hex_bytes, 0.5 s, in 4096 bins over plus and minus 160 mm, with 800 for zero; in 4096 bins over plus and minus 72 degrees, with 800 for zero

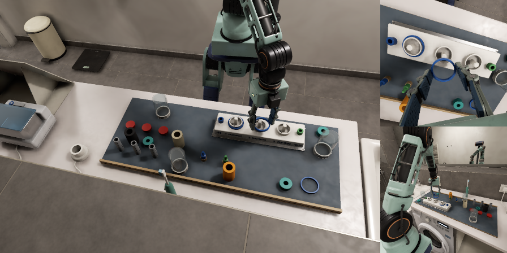R 173 789 568, 0 100 -2, 96 1 27, 58. Base. Camera 914, -8 81 58, 100 9 0

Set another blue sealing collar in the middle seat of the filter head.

90585A9737F88068109EC800800800
